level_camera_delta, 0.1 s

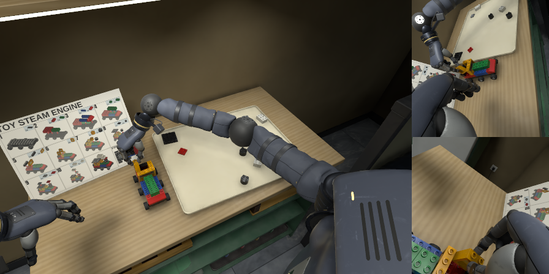R -243 698 571, 4 99 -10, -87 -1 -49, 4, tips 16 32 124, 16 57 126, 7 45 63, -10 42 56, -22 42 51. L -325 563 238, 0 100 0, -53 0 -85, 96, tips 15 12 123, 21 -106 124, 4 -106 125, -13 -107 122, -28 -104 102. Base. Camera 818, 1 71 71, 100 -2 0

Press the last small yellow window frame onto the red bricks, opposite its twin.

R501506499500500500496t502519494i504482493m500500500r500500500l501499501 L500500500 B500500500
